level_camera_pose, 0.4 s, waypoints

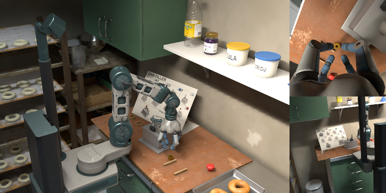R 130 1020 1534, -1 100 0, 89 1 45, 40, tips 0 -29 157, 29 0 157, 0 29 158, -28 0 157. Base. Camera 1117, 0 43 90, 100 0 0
R533755633499600500589501545040t500500500i500500500m500500500r500500500 B500500500

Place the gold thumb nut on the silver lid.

R534763631500600500582500557040r501500500
